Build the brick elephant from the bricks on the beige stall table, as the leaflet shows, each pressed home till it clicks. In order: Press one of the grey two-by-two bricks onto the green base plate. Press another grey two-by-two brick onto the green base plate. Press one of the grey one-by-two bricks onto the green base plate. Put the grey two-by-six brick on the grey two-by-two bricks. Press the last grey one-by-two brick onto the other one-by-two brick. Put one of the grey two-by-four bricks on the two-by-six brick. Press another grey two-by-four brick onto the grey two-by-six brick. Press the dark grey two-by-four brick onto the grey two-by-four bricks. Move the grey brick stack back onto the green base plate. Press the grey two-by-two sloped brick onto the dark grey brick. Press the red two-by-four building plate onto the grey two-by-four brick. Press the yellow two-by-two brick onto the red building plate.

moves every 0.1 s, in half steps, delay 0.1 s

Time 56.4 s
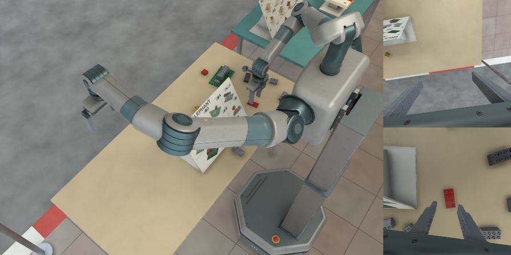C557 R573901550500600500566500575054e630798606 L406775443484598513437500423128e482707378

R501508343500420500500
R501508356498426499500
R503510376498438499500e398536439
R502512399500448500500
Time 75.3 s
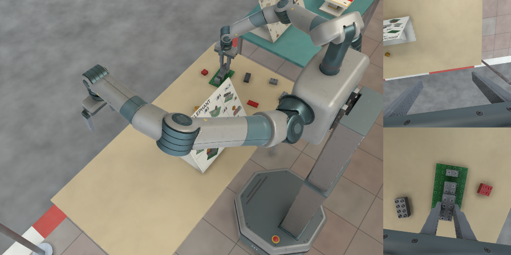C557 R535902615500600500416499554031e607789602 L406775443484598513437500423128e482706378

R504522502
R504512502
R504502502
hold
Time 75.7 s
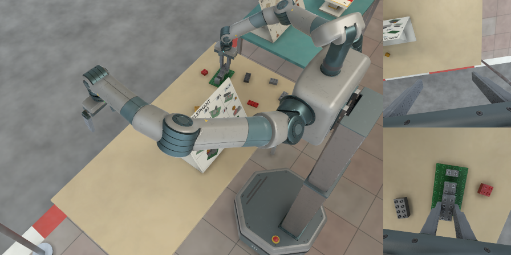C557 R535903615500600500416499554031e606790602 L406775442484598513437500423128e482706378

hold
R504500500
hold
hold
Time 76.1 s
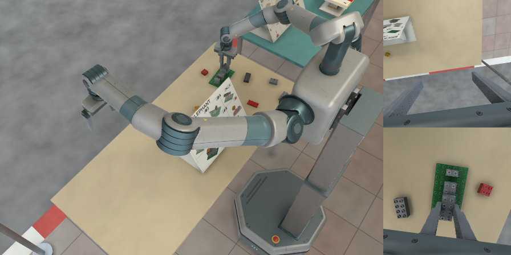C557 R535903616500600500416499554031e606789602 L406775443484598513437500423128e482706378

hold
R504500500500500500515
hold
hold
hold
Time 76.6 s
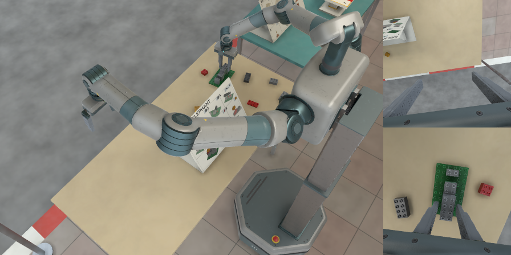C557 R535903616500600500416500554046e607789602 L406775443484598513437500423128e483706378

R503490499
R503472499
R514458493e516468515
R536452480e535458525
R568460461500500500508
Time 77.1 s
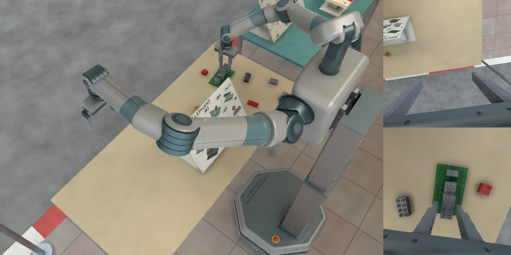C557 R535900615500600501416500554046e608787603 L406775443484598513437500423128e483706378

R602476440498502499500
R627494427
R638506420
R642512417498502499500
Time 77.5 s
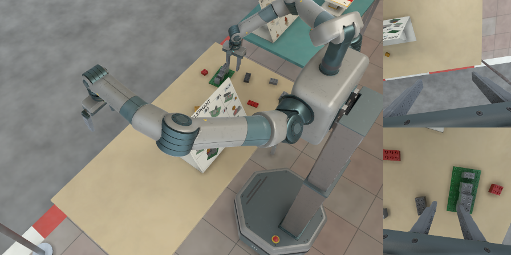C557 R549895607500600501416499555054e621781609 L406775443484598513437500423128e483707378

R642516415e598496514
R642516416498502499500
R642516416498502499500
R642516416
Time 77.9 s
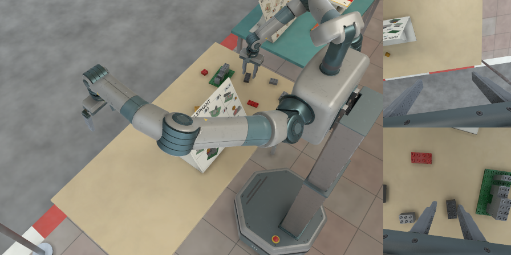C557 R572897594500600501417499556054e639780612 L406775443484598513437500423128e483707378

R642516416498502499500
R640518417e593514490
R637520418498502499500e590514487
R627520422e578516484
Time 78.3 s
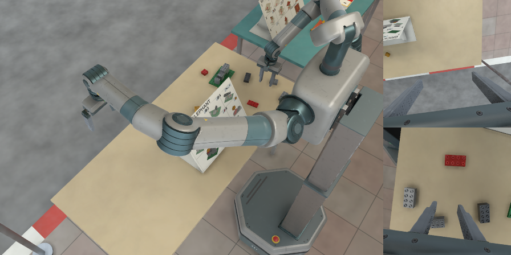C557 R595900580500600500418500557054e656782611 L406775443484598513437500423128e482707378

R612522431500502500500e567516484
R586524449500502500500e550520484
R559524466e536520486
R534520481e519518490
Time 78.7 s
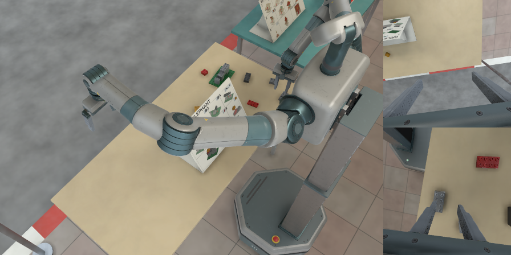C557 R614904569500600500418499557054e668785608 L406774443484598513437500423128e482707378

Re509512495
R506504496
hold
hold
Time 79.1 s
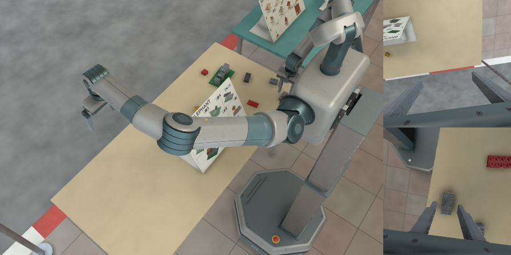C557 R618907566500600500418500558054e671787607 L406775443484598513437500423128e482707378

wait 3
R500500500
R498500499
hold
hold
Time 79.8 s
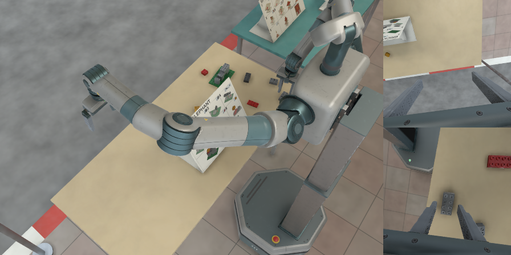C557 R618907566500600500418500558054e671787607 L406775443484598513437500423128e482707378

hold
R503514499
R503526499
R503536499
